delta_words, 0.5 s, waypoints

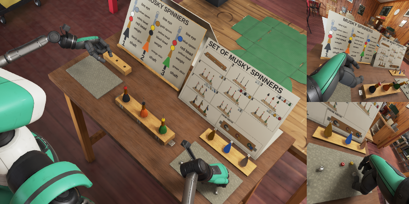R 224 1156 517, 0 100 0, 95 0 32, 11, tips 18 28 106, 17 66 108, 7 43 74, -10 40 66, -22 39 59. L -189 1003 993, 68 50 -54, -62 0 -78, 14, tips 15 -27 124, 15 -68 126, 6 -43 74, -10 -40 66, -21 -39 60. Base. Camera 1181, 0 80 60, 100 -1 0

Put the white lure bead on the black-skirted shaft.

R down 24 tipaway 0 close 1t500499500i500500500m500500500r500500500l500500500 L right 1 tipaway 0 open 1t500500500i500501500m500500500r500500500l500500500 B500500500
